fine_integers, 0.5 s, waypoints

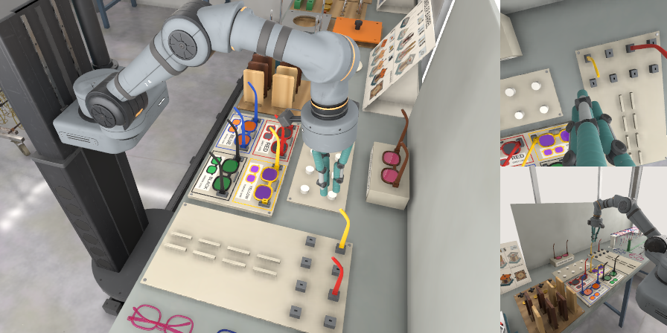R 672 -124 181, 15 0 -99, 49 -87 7, 16. Camera 657 -666 768, -20 67 -72, 96 28 0
67191,-12442,18086,29965,7942,2238,1601

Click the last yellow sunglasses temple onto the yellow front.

71578,-15491,18124,29857,7902,2368,1600
